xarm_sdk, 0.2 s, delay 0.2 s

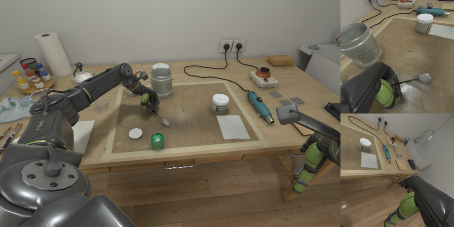R 422 -51 981, 0 0 -100, 100 0 0, 96, tips 15 -12 123, 21 106 124, 4 106 125, -13 107 122, -28 104 102. L 491 487 795, -24 -42 -88, -96 0 27, 0, tips 18 -36 106, 19 -55 109, 7 -44 67, -10 -42 60, -21 -41 54. Camera 87 55 1316, 58 46 -67, 63 -78 0
right.set_servo_cartesian([422.0, -50.9, 981.1, -179.9, 0.1, 90.0])
right.set_gripper_position(850)
right.move_thumb(14.9, -12.0, 123.1)
right.move_index(21.1, 105.6, 124.2)
right.move_middle(3.9, 106.3, 125.3)
right.move_ring(-12.5, 106.7, 121.6)
right.move_little(-28.2, 104.4, 102.2)
left.set_servo_cartesian([491.5, 486.6, 795.2, 163.0, -23.8, -83.2])
left.set_gripper_position(0)
left.move_thumb(17.6, -36.5, 106.1)
left.move_index(18.6, -54.8, 108.9)
left.move_middle(6.8, -43.9, 67.1)
left.move_ring(-10.2, -42.0, 59.5)
left.move_little(-21.3, -40.6, 54.0)

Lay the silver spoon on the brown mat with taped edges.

right.set_servo_cartesian([422.0, -50.9, 981.0, -179.9, 0.1, 90.0])
left.set_servo_cartesian([491.5, 490.8, 780.3, 163.1, -23.7, -83.2])
left.set_gripper_position(3)
left.move_thumb(18.1, -40.2, 104.3)
left.move_index(19.0, -51.7, 107.5)
left.move_middle(6.7, -44.0, 67.0)
left.move_ring(-10.3, -41.5, 59.8)
left.move_little(-21.3, -40.6, 53.3)
